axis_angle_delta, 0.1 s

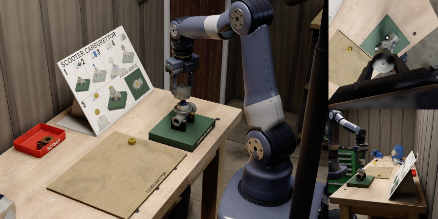R 419 -240 188, -1 1 -100, -56 -83 0, 58. Base. Camera -122 1259 1017, 33 -80 -50, -93 -38 0

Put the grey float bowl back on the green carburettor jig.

position: 0.0 -1.2 -0.6; rotation: -0.40 -0.14 -0.90 1.1; gripper: 5.4
base: 0.0 0.0 0.0
